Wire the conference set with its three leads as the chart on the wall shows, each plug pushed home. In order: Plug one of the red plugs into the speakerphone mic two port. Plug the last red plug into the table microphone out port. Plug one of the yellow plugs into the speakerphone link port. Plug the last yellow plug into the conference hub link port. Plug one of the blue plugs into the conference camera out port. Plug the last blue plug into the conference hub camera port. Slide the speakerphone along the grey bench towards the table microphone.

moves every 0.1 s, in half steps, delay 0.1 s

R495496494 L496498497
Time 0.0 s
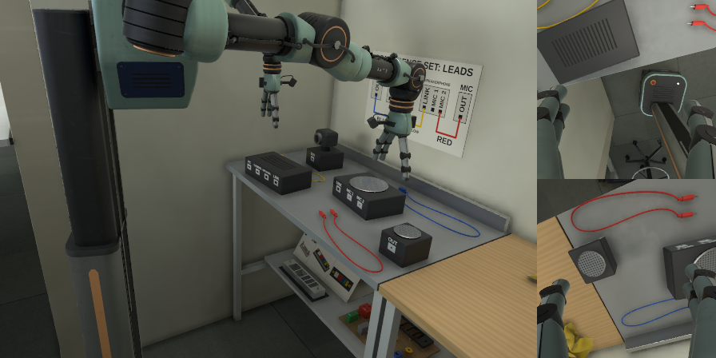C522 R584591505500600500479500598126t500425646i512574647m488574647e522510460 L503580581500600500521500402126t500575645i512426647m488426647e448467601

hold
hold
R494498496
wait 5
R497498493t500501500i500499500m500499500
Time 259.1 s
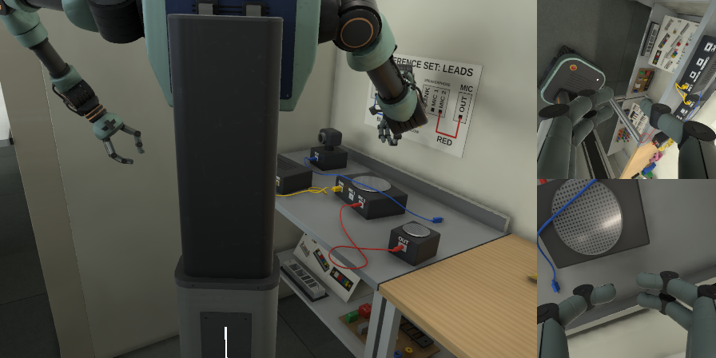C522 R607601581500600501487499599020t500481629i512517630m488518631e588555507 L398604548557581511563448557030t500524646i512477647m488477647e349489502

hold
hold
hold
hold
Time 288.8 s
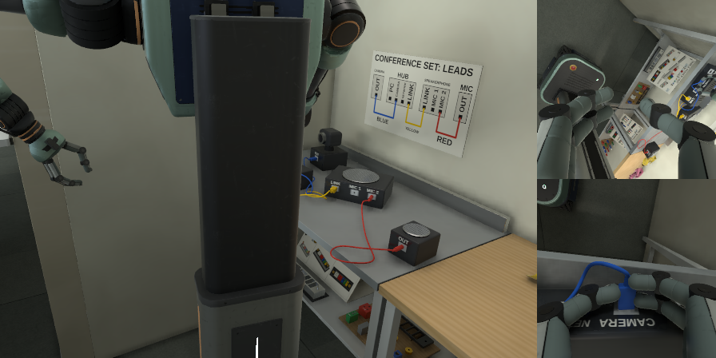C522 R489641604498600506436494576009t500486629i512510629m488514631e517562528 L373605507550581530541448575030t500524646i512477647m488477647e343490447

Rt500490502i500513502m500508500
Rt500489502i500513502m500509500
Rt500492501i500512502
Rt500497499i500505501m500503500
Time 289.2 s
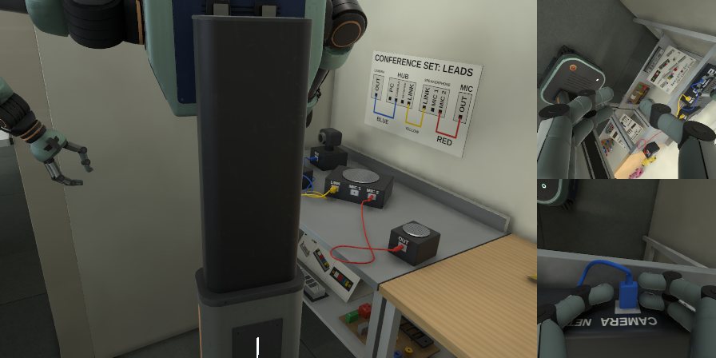C522 R490641604498600507436494576028t500477630i512521630m488522631e517562528 L374605507550581530541448575030t500524646i512477647m488477647e343490447

R501498497t500500499i500501500
R501496497i500498500
R498482496
R495464494i500499500
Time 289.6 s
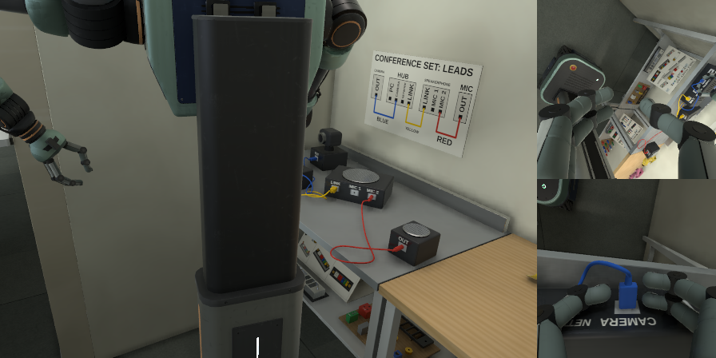C522 R489641604498600507436494576031t500476629i512524630m488524631e517562528 L373605507550581530541448575030t500524646i512477647m488477647e343490447

R494444492498500501500
R494426492497500499500
R494412492495500498500
R495408494492500497500
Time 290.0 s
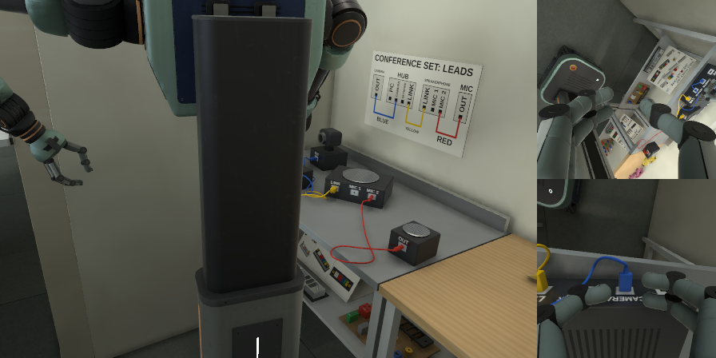C522 R487628603498600505436495576031t500476629i512523630m488524631e516564525 L373605507550581530541448575030t500524646i512477647m488477647e343490447

R496428497492500497500
R499450498493500499500
R502474499
hold
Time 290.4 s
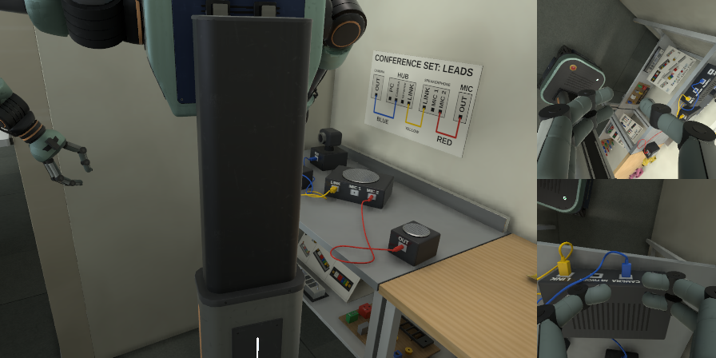C522 R486614602500600500436499576031t500476629i512523630m488524631e514562527 L373605507550581530541448575030t500524646i512477647m488477647e343490447

hold
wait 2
Rt500497503i500503503m500503503
Rt500479510i500521511m500521511
Rt500453509i500551511m500550511
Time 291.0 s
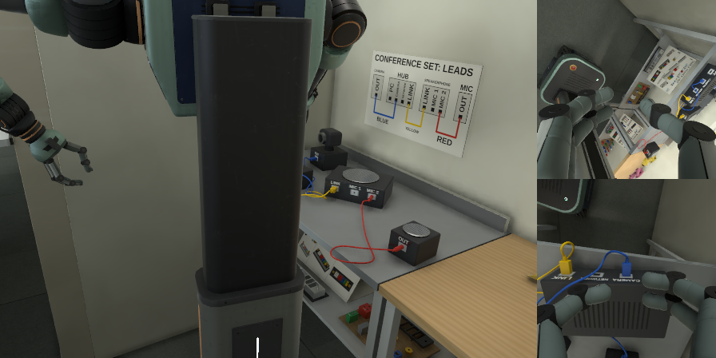C522 R486614602500600500436500576032t500475630i512524631m488524631e514561527 L373605507550581530541448575030t500524646i512477647m488477647e343490447

Rt500437497i500568497m500568497
Rt500446488i500558486m500557486
Rt500468487i500533485m500533485
Rt500484491
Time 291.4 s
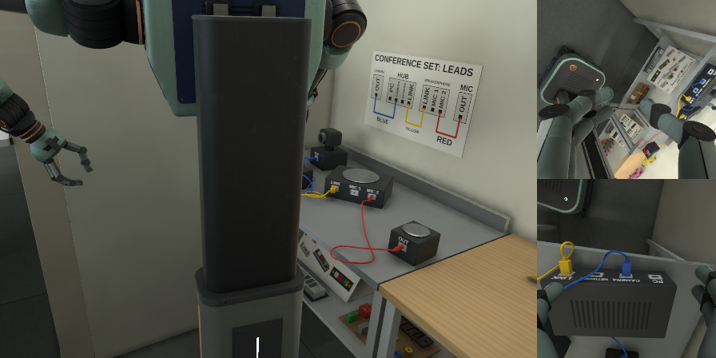C522 R486614602500600500436500576126t500414635i512589637m488589637e514561527 L373605507550581530541448575030t500524646i512477647m488477647e343490447

hold
hold
R526496508500506500500
R553496519500512500500
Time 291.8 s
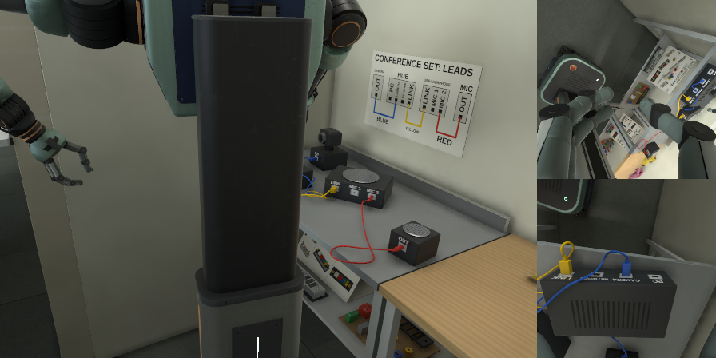C522 R486614602500600500436500576126t500398626i512602629m488602629e514561527 L373605507550581530541448575030t500524646i512477647m488477647e343490447

R578494530500520500500
R594494535500524500500
R600492539500526500500
R602494538500526500500
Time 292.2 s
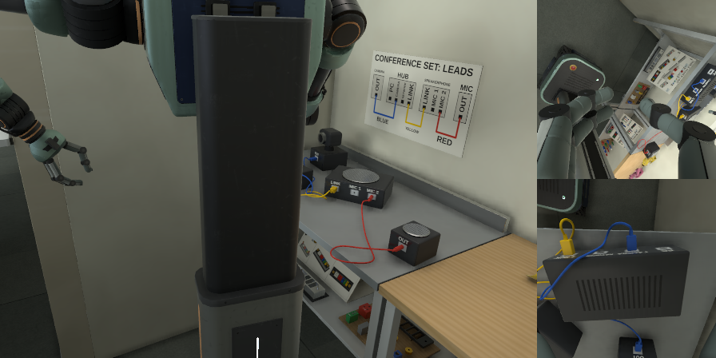C522 R501613608500600500446500584126t500398626i512602629m488602629e524560532 L373605507550581530541448575030t500524646i512477647m488477647e343490447

R599492537500526500500
R599492537500526500500
R599492537502526499500
R594494535502524499500
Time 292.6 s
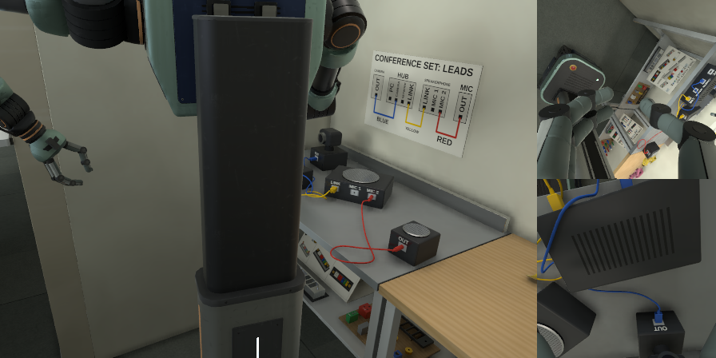C522 R522612617500600499464501593126t500398626i512602629m488602629e536555539 L373605507550581530541448575030t500524646i512477647m488477647e343490447

R575494527500520500500
R551494518500514500500
R526496508
hold
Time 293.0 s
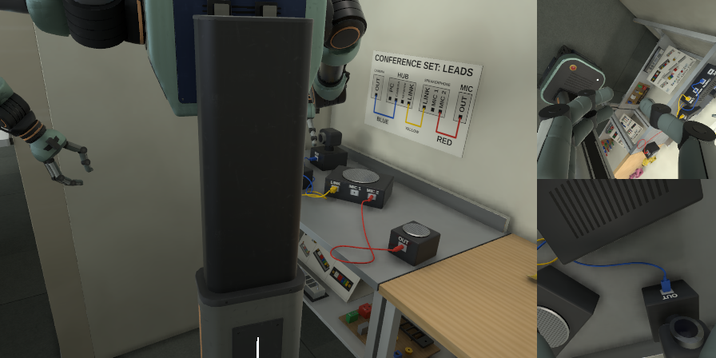C522 R538611624500600499479501598126t500398626i512602629m488602629e543548544 L374605507550581530541448575030t500524646i512477647m488477647e343490447

hold
hold
hold
hold
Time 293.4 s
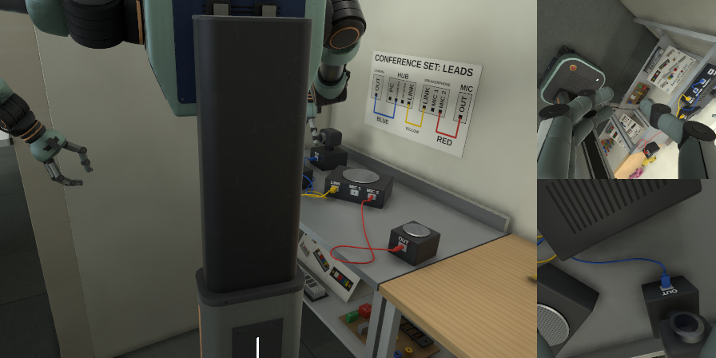C522 R539611624500600500479500598126t500398626i512602629m488602629e543548544 L374605507550581530541448575030t500524646i512477647m488477647e343490447

hold
R500498496
hold
hold
hold
